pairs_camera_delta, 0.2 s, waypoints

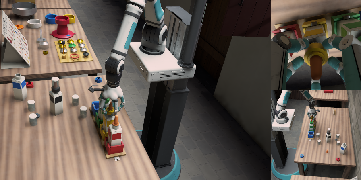R -122 96 1447, -12 82 56, 71 -33 63, 49, tips 0 -33 146, 31 -10 146, 19 26 146, -19 26 147, -31 -10 146. Base. Camera 1093, 11 -82 -56

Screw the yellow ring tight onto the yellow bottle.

position x=+0 y=+0 z=+0 rotation rx=+0.4 ry=-2.2 rz=-1.5 grip=-9 thumb thumb_x=+0 thumb_y=+5 thumb_z=+0 index index_x=-4 index_y=+1 index_z=+0 middle middle_x=-2 middle_y=-4 middle_z=+0 ring ring_x=+3 ring_y=-4 ring_z=+0 little little_x=+4 little_y=+1 little_z=+0 | base forward=+0 left=+0 turn_left=+0.0
